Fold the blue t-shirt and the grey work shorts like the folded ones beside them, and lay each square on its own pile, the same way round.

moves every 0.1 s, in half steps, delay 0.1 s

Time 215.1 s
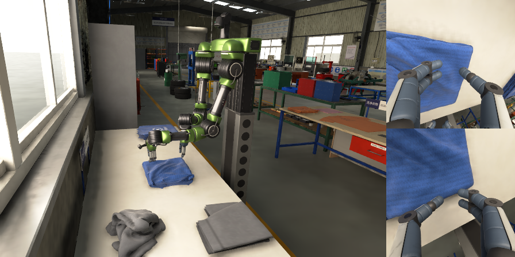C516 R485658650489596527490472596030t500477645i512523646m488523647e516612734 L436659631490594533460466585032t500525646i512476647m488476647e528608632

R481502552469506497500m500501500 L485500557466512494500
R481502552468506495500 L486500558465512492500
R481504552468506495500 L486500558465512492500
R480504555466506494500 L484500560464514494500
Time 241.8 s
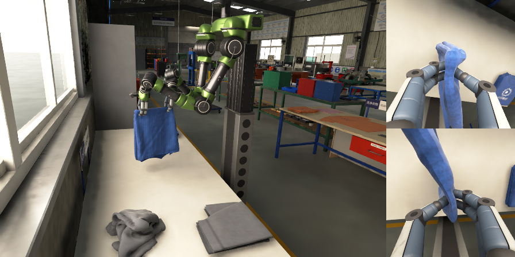C516 R458590670477597504461487591004t500490643i512511645m488511645e512582737 L421590637484598507447485583004t500510643i512490645m488488645e517574635

R457494499517474517500 L489494468517474517500
R456494494518474519500 L489496462518472519500
R457494489517474520500 L491496458517472520500
R458496483517472520500 L493496454518472522500
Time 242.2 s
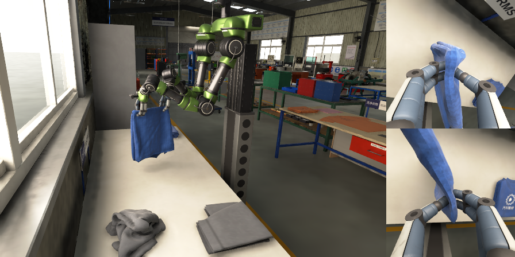C516 R451589669467594509450474583004t500490643i512511645m488511645e508580733 L419589632473595513438472573004t500510643i512490645m488488645e521576633

R458496477515472521500 L495496450516472523500
R457498473515472521500 L497498446516472523500
R457498470513472523500 L500498443513472523500
R458496467513470523500 L501496442512472521500
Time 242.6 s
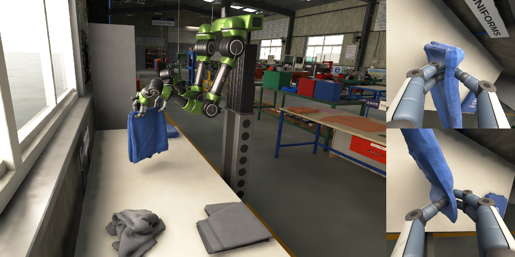C516 R443589665455589511442462572004t500490642i512511645m488511645e505579728 L417589623459590516432458560004t500510643i512490645m488488645e528578632

R458496465512470521500 L501496442509470521500
R457496463509470521500 L501496442508470519500
R457496463507472518500 L500496443508470519500
R455494462506472516500 L503496443507470518500
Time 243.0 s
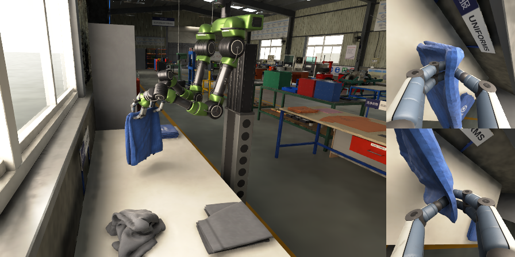C516 R436589659444582508436451560004t500491642i512511645m488511645e502578724 L417588614447584514428448546004t500510643i512490645m488488645e533579633

R457494460506472516500 L503494443506472516500
R457494455504470517500 L504494442503472516500
R459494453503470516500 L504492439503472516500
R461492449501472514500 L506492438503470516500
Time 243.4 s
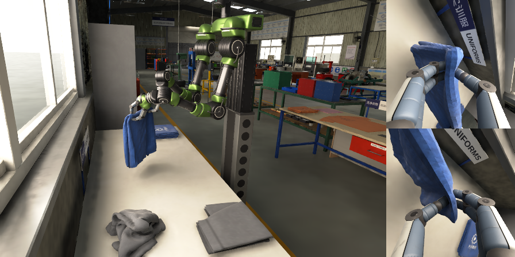C516 R428588652436577500432444548004t500491642i512511645m488511645e499576720 L417588604439579507427440533004t500510643i512490645m488488645e537580633

R461492447502472512500 L507494440503472513500
R461492447502472512500 L507492440502472512500
R463492445502472512500 L509492441500472510500
R464490447500474510500 L510492443499474508500
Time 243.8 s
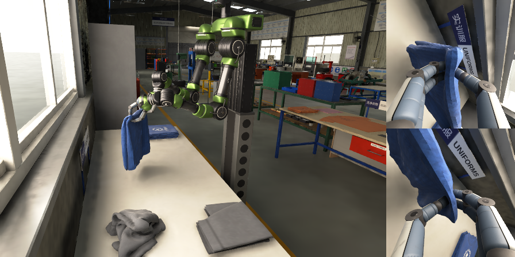C516 R422587642432573491430439537004t500491642i512511645m488511645e495573715 L418587593433574498427435521004t500510643i512490645m488488645e539581633

R467490447499474508500 L510490446499474508500
R468490449498476507500 L511490447499474508500
R471490449499476506500 L511490450499476506500
R471490449499476506500 L512490451499476506500
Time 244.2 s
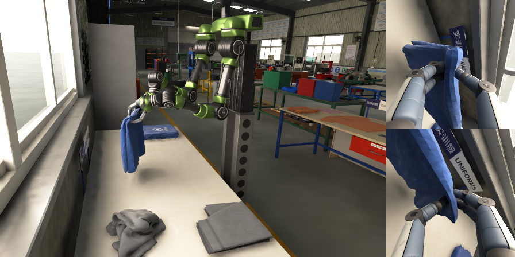C516 R417586634431570483428436528004t500490642i512511645m488511645e492571712 L419586585431572490427432512004t500510643i512490645m488488645e540581633

R474488449499476506500 L510488453498476504500
R475488451498478504500 L510488453498478504500
R478486451498478504500 L510486456498478504500
R479488453500480503500 L513486459498480504500
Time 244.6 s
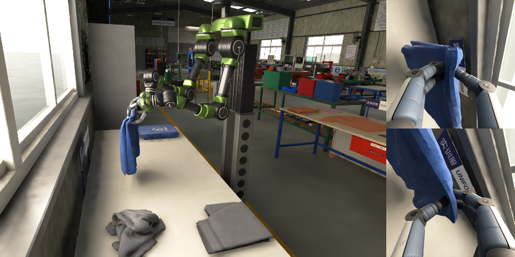C516 R412584625432568473427434518004t500490642i512511645m488511645e487566706 L420584576432570480428431503004t500510643i512490645m488488645e541581633

R480488454500480503500 L512488461500480503500
R482488456500482503500 L512488464500482503500
R483488460498482501500 L510488465500484503500
R484488461498484501500 L510488468498484501500
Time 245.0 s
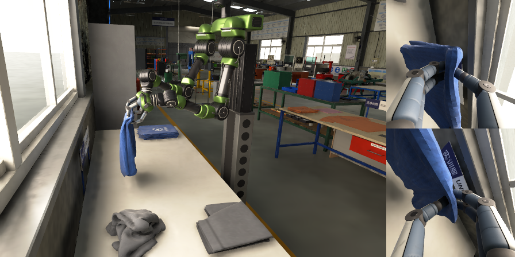C516 R408583617434568466426434511004t500490642i512510645m488511645e484561701 L422582569433569473429429496003t500510642i512490645m488488645e541581633

R486488465498486501500 L510488471498486501500
R490490469498488501500 L510490474500486500500
R493490479 L507492484
R498494491500494500500
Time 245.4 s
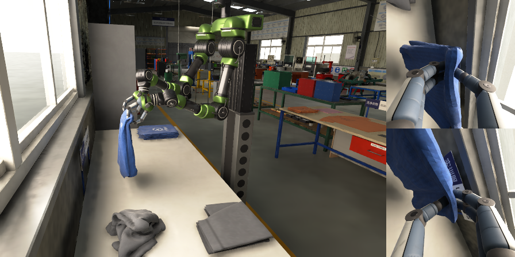C516 R406581611437567462426433506004t500490642i512510645m488511645e481558698 L423581565435569468430429491003t500510642i512490645m488488645e540581632

hold
hold
R503498503
hold
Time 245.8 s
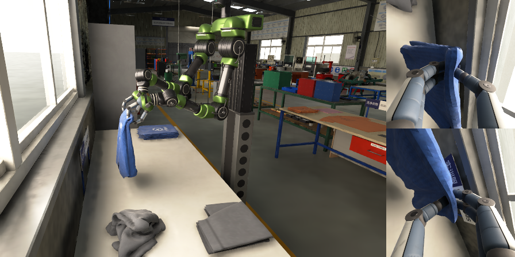C516 R406581610437567461426433505004t500490642i512510645m488511645e480557698 L423581564435569468430429490003t500509642i512490645m488488645e540580632

hold
hold
hold
R502496506
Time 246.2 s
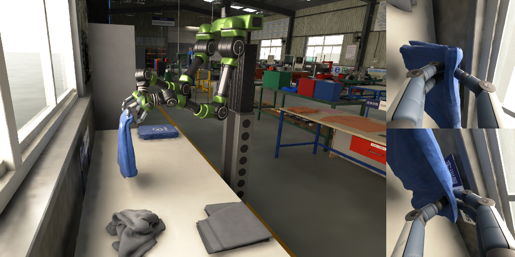C516 R406581610437567461426433505004t500490642i512510645m488511645e480557698 L423581564435569468430429490003t500509642i512490645m488488645e540580632

L501496504
hold
hold
hold
L503498503
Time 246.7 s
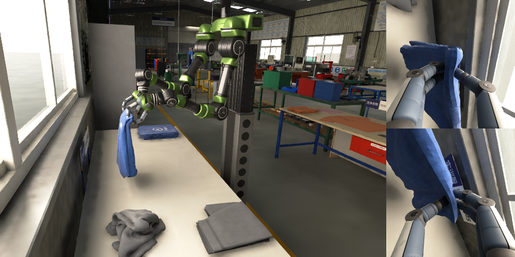C516 R406581611437567461426433505004t500490642i512510645m488511645e480557698 L423581564435569468430429490003t500509642i512490645m488488645e540580632

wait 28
B500499500
B499495500
B498489500
B497481500
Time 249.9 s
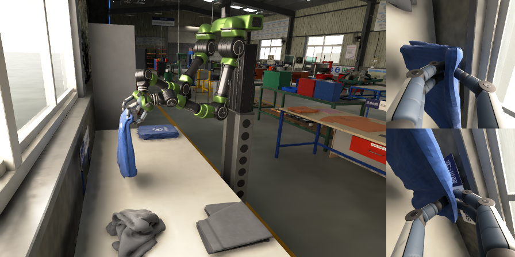C516 R406581612437567461426433505004t500490642i512510645m488511645e480557700 L423581566435569468430429490003t500509642i512490645m488488645e539581634

B496473500
B494466500
B493460500
B492455500
